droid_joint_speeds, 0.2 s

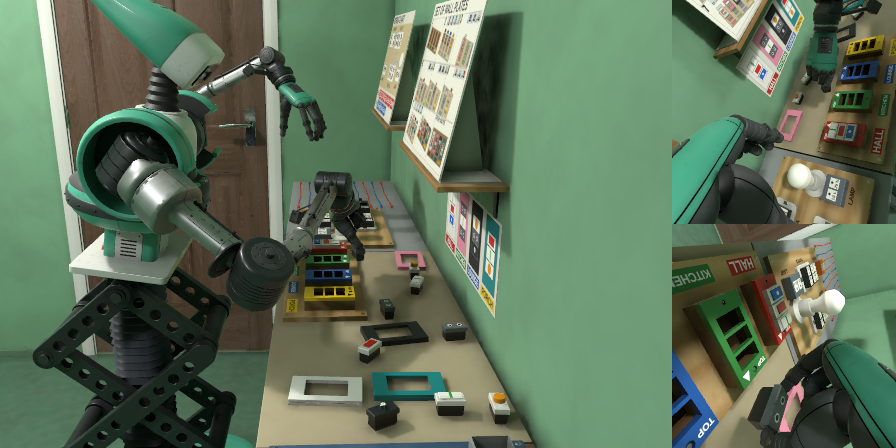R joints 61 28 -63 112 60 -61 -42, 461 77 86, 48 12 -87, -23 97 0, 25, tips 15 18 124, 15 72 125, 7 44 64, -10 41 57, -22 41 52. L joints 100 113 -60 124 125 -82 -27, 320 369 302, 2 0 -100, -71 70 -1, 96, tips 15 12 123, 21 -106 124, 4 -106 125, -13 -107 122, -28 -104 102. Torso joints 219. Base. Camera 369 -1270 546, 3 96 -29, 100 -3 0

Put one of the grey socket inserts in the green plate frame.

[-0.16, -0.34, -0.26, 0.42, -1.23, -0.41, 1.40, 0.90, 0.000, 0.000, 0.000, 0.000, 0.000, 0.000, 0.000, 0.000, 0.000, 0.000, 0.000, 0.000, 0.000, 0.000, 0.000, 0.00, -0.01, 0.01, 0.00, -0.01, 0.00, 0.02, 0.00, 0.000, 0.000, 0.000, 0.000, 0.000, 0.000, 0.000, 0.000, 0.000, 0.000, 0.000, 0.000, 0.000, 0.000, 0.000, 0.000, 0.000, 0.000, 0.00]
